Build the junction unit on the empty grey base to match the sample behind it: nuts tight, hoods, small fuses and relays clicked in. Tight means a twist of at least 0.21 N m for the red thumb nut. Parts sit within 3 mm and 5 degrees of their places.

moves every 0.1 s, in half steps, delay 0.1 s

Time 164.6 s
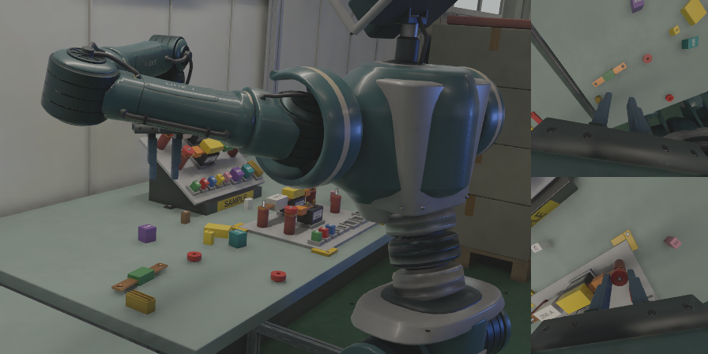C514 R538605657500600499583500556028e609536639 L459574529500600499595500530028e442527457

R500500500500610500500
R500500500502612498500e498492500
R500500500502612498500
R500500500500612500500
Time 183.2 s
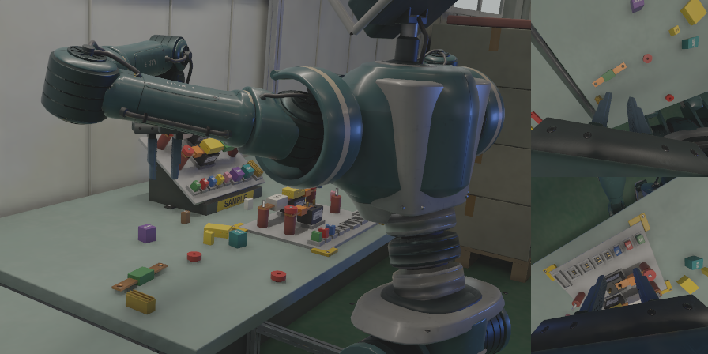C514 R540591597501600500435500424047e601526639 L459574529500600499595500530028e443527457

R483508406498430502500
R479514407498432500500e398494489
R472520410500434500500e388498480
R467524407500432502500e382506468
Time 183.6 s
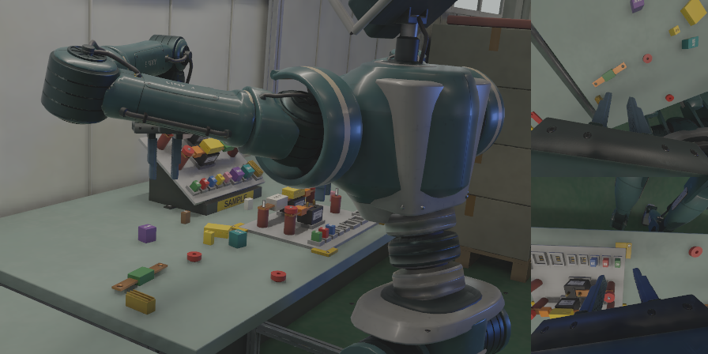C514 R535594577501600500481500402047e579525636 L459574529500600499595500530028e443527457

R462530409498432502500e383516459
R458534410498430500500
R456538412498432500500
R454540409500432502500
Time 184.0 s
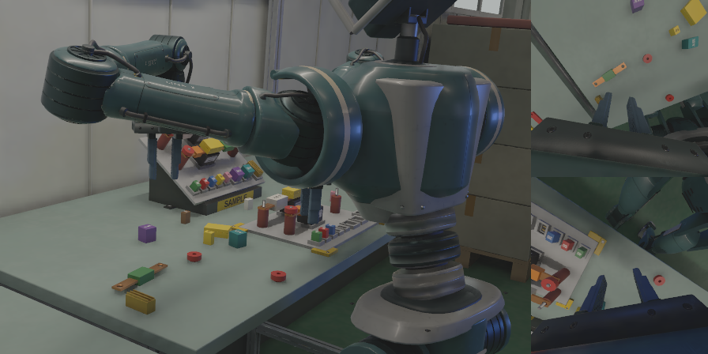C514 R526601558501600500533499405047e554529625 L459574529500600499595500530028e443527457

R454540409500432502500
R455540414500434502500
R461540429498444502500
R471538445498458502500
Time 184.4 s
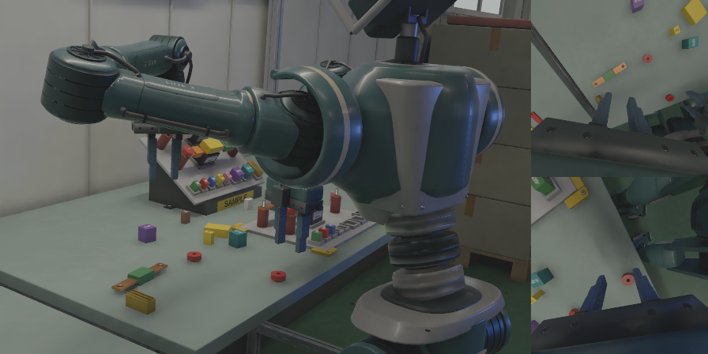C514 R517610540501600500573500431047e536536609 L459574529500600499595500530028e443527457

R481534468500476502500
R492530489500490502500
R496518497
hold
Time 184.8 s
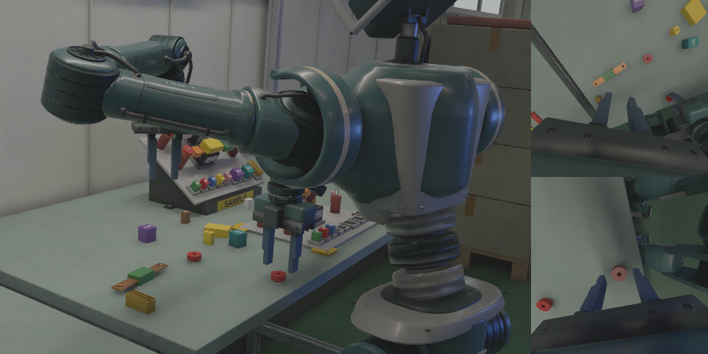C514 R514616535500600500580500440047e533540605 L459574529500600499595500530028e443527457

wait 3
R500500502
hold
R500500502
hold
hold
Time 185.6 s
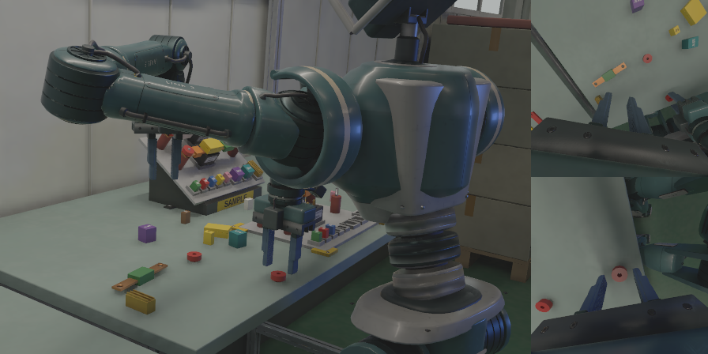C514 R514616536500600500580500440047e533540605 L459574529500600499595500530028e443527457

hold
R500508500
R498518498
R498524498500498498500
R498522498
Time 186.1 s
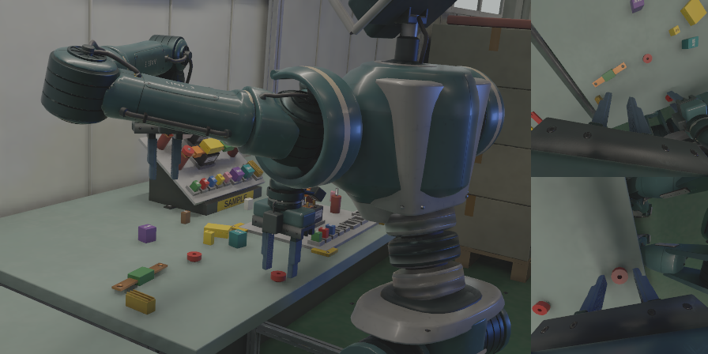C514 R514619535500600500580500441047e533542604 L459574529500600499595500530028e443527457

hold
R500504500
hold
R500500500500500500460
R500500500500500500460
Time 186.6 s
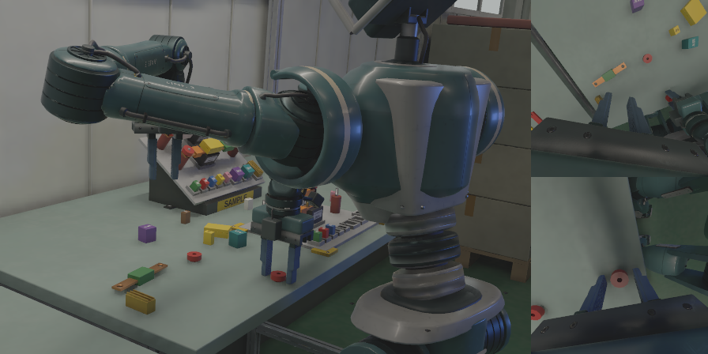C514 R514621535500600500581500441047e533543604 L459574529500600499595500530028e443527457

R500500500500500500460
R500500500500500500464
hold
hold
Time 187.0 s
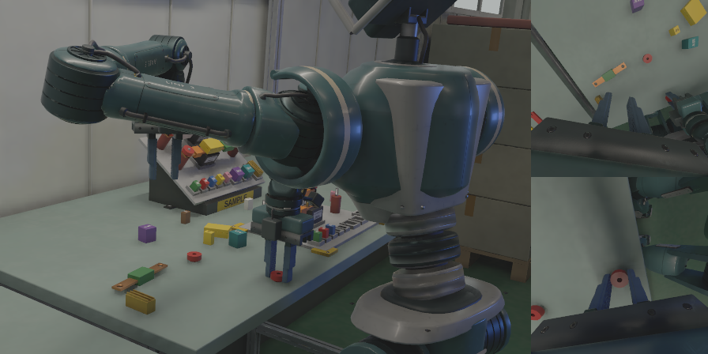C514 R514621535501600500581500441028e533543604 L459574529500600499595500530028e443527457

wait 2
R500486502
R499474508500494500500
R496472522500480500500
R496476540500466500500
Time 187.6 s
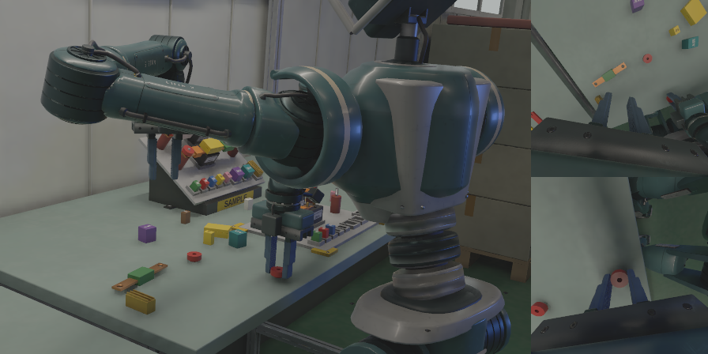C514 R514618536500600500582500442028e533541605 L459574529500600499595500530028e443527457

R494478562500450500500
R492480576500438500500
R491480582500432502500
R490478584500428500500
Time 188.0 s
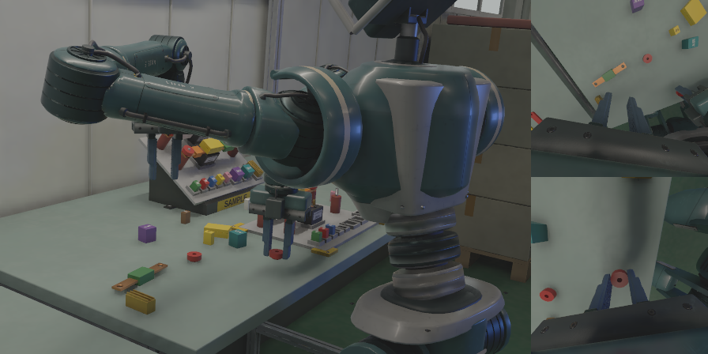C514 R512612550500600500598500480028e543535617 L459574529500600499595500530028e443527457

R490478584502426500500
R488480583502428500500
R490480584500428500500
R490480584500428500500
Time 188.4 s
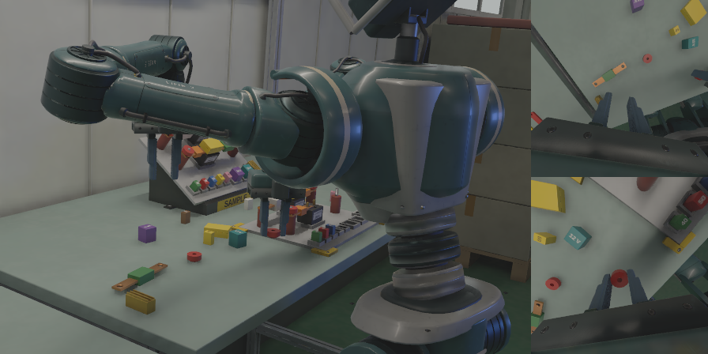C514 R511608566499600500596501526028e552532625 L459574529500600499595500530028e443527457

R490480584500428500500
R490480584502428500500e549484524
R490478584502426500500
R488478583500428500500
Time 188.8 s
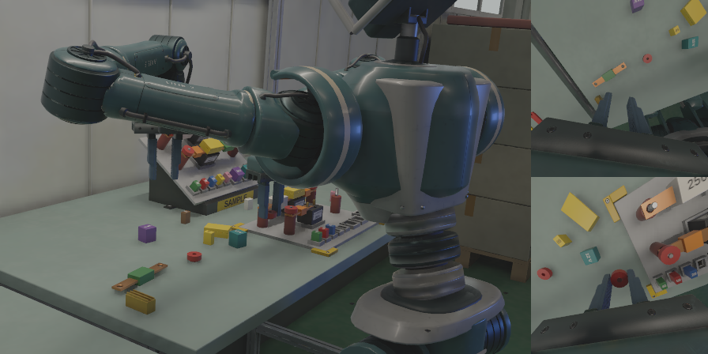C514 R509603586499600500565501576028e567529632 L459574529501600499595500530028e443527457

R488480583500428500500
R491482582500430500500
R493486568502442500500
R494494550502456500500
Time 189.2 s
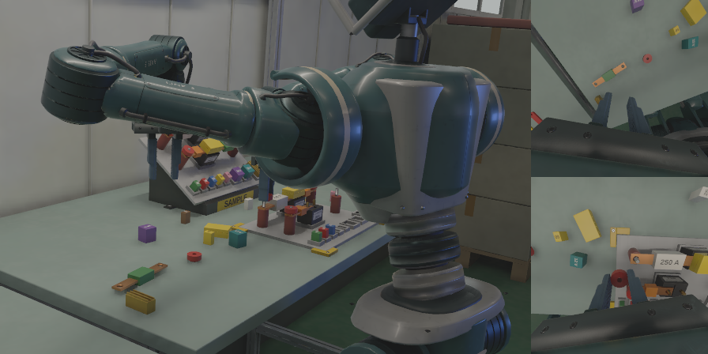C514 R507599602499600499525502597028e573530635 L459574529500600499595500530028e443527457

R495506528500472500500
R500516514500488500500
R501516506
hold
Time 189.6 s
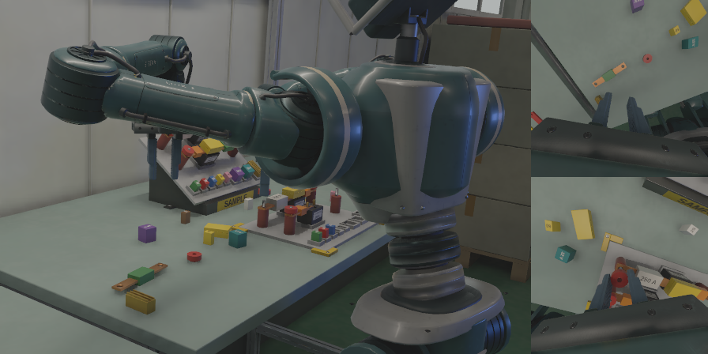C514 R506600609500600499502501600028e575531636 L459574529500600499595500530028e443527457

hold
R500498498500498500500
hold
R500500500500500500500
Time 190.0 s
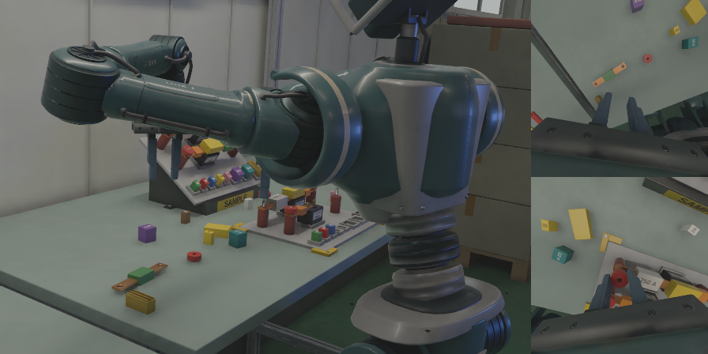C514 R506601609499600499502501600028e575532636 L459574529500600499595500530028e443527457

hold
R498504500
R498508498
R500510500502500498500
R500510500
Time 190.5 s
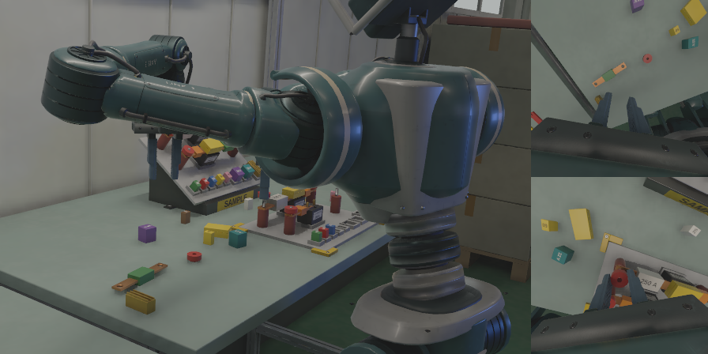C514 R506602609500600499502501600028e574532636 L459574529500600499595500530028e443527457

R500510500500500500500
R500510500
R500510500
R500510500
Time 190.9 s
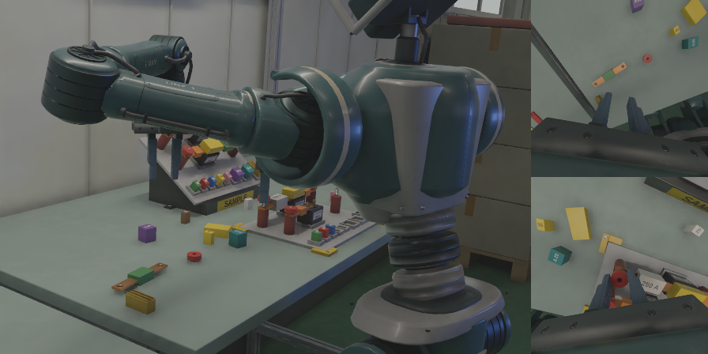C514 R506604609500600500502500600028e574533636 L459574529500600499595500530028e443527457

hold
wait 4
R500500498
hold
hold
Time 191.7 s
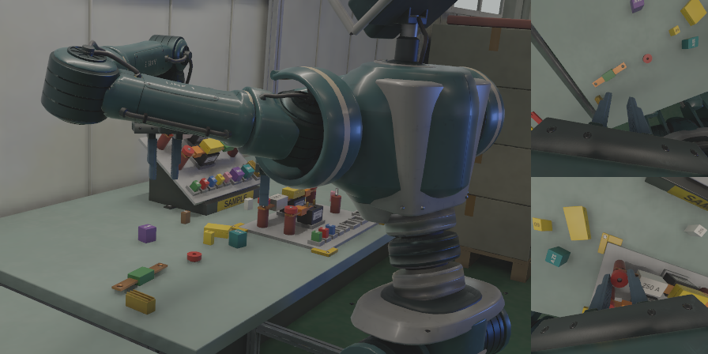C514 R506605609500600500502500600027e574534636 L459574529500600499595500530028e443527457

R500500498500544500500
R500500498500588500500e496490497
R500500498500606500500
R500500498500608500500
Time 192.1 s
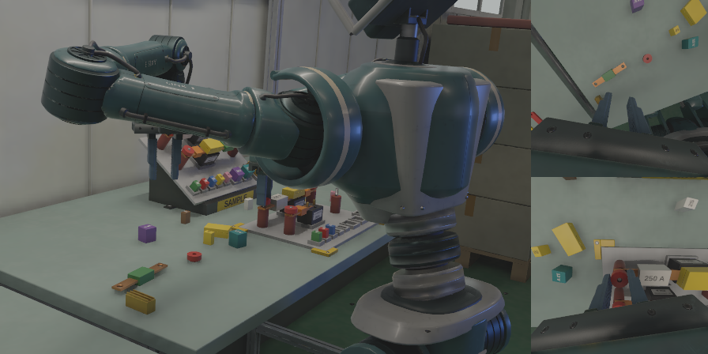C514 R506605609500600500551500586027e574532636 L459574529500600499595500530028e443527457

R498500498500608500500
R498500498500606500500
R498500498500608500500e494490497
R498500498500608500500
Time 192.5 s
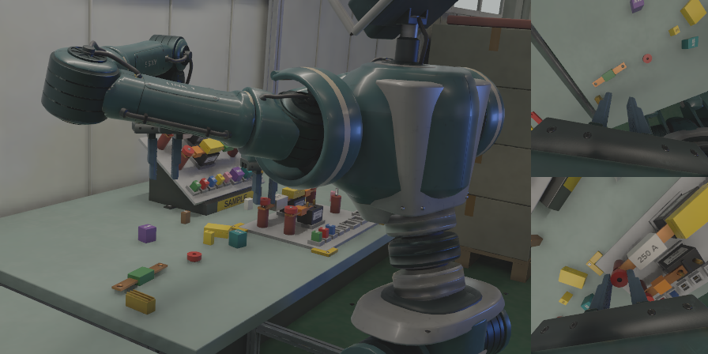C514 R506605609500600500594500534027e574532636 L460574529500600499595500530028e443527457

R498500498502608500500
R498500498502608500500
R498500498500608500500
R498500498500608500500e496492497
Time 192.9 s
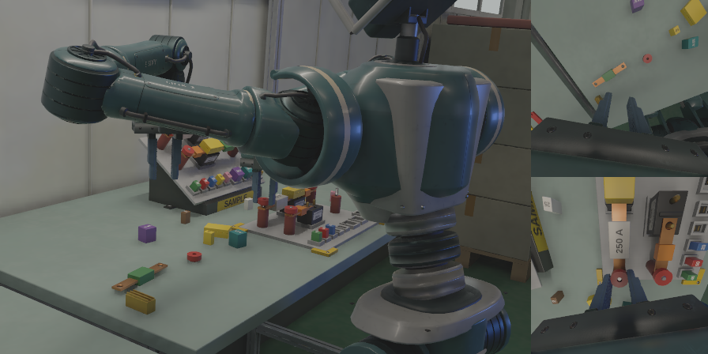C514 R506605609500600500590500456027e573531635 L459574529500600499595500530028e443527457

R498500498500608500500
R498500498502608500500
R498500498502608500500
R498500498502608500500e498488498
